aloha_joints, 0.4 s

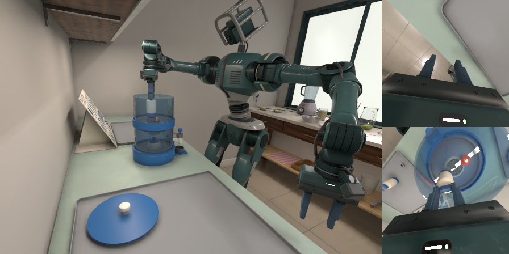R joints 93 18 -80 73 -90 101 -91, 534 -78 292, -1 -1 -100, 56 83 -1, 29. L joints 90 70 -122 55 -70 64 6, 429 617 84, 1 -1 -100, 42 -91 1, 46. Torso joints 432. Base. Camera 913 715 407, -59 -75 -28, -80 60 6
[1.575, 1.213, -2.133, 0.969, -1.221, 1.114, 0.103, 0.42, 1.618, 0.316, -1.404, 1.273, -1.579, 1.767, -1.585, 0.27, 0.432, 0.000, 0.000, 0.000]

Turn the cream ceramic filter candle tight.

[1.575, 1.212, -2.132, 0.967, -1.221, 1.114, 0.103, 0.42, 1.610, 0.319, -1.402, 1.276, -1.583, 1.762, -0.691, 0.00, 0.431, 0.000, 0.000, 0.000]
